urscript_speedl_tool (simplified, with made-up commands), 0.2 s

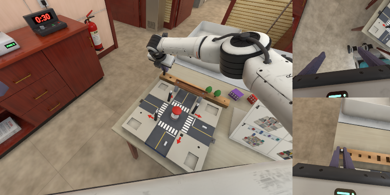R 115 480 579, 30 84 45, 83 0 -55, 13. L -366 182 152, 0 100 0, 99 0 13, 128. Base. Camera 1345, 0 80 60, 100 0 0

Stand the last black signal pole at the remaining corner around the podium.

right: speedl(in_tool([0.000, 0.000, 0.000, 0.00, 0.00, 0.00]), a=5)
right: rq_move(255)
left: speedl(in_tool([0.000, 0.000, 0.000, 0.00, 0.00, 0.00]), a=5)
left: rq_move(0)
set_base([0.000, 0.000, 0.00])
